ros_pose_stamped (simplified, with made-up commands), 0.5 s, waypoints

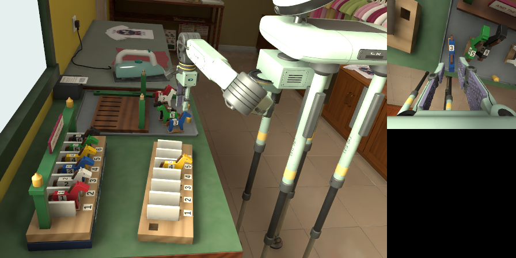R 508 -81 968, 0 0 -100, 18 -98 0, 30. Base. Camera 756 1028 1524, -23 -83 -50, -97 20 10
pose: {position: {x: 0.5078, y: -0.0807, z: 0.9678}, orientation: {x: 0.996, y: 0.092, z: 0.000, w: 0.001}}
gripper: {position: 0.0296}
base: {forward: 0.0000, left: 0.0000, turn_left: 0.000}

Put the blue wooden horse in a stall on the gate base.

pose: {position: {x: 0.5084, y: -0.0809, z: 0.9162}, orientation: {x: 0.996, y: 0.092, z: 0.000, w: 0.001}}
base: {forward: -0.0001, left: 0.0000, turn_left: 0.000}
